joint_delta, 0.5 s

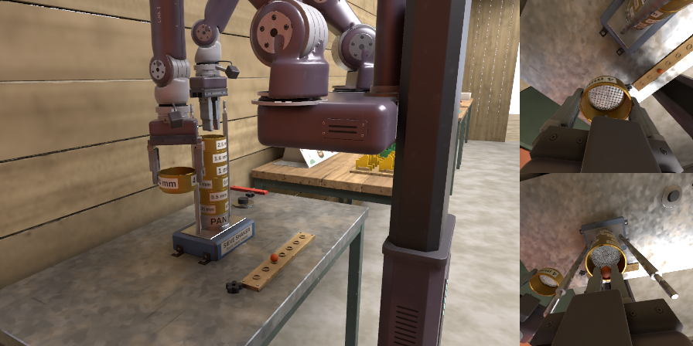R joints -31 38 -12 123 0 32 32, 375 0 1092, -1 -1 -100, -2 -100 1, 18. L joints 0 33 12 133 1 2 -57, 325 190 1005, -1 0 -100, -82 -57 0, 81. Torso joints 853. Base. Camera -226 785 1210, 49 -84 -24, -87 -50 -2

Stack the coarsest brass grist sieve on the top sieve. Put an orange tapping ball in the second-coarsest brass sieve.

R500553533491500421501510 L500499499500498502501489 B500500500
